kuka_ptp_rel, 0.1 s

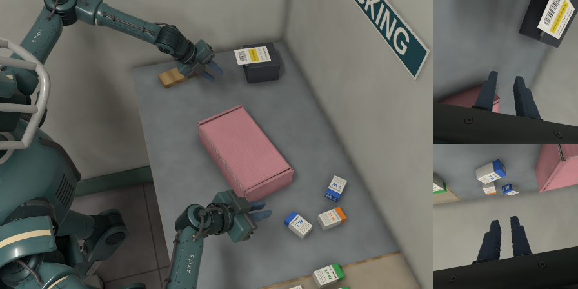R joints 104 63 -112 125 29 -54 81, 544 -232 907, 86 9 -50, -11 99 -1, 16. L joints 114 48 -124 92 79 -41 -45, 628 268 879, 63 -11 -77, 77 -7 64, 26. Torso joints 261. Base. Camera 257 -652 1821, 23 56 -80, 92 -39 -1

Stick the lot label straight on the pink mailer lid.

R: PTP_REL {A1 0.18, A2 0.07, A3 0.03, A4 0.03, A5 0.25, A6 0.01, A7 -0.15}
L: PTP_REL {A1 -2.77, A2 3.40, A3 1.99, A4 -1.69, A5 -1.33, A6 4.94, A7 -4.71}
SET_torso({t1 -1.2})
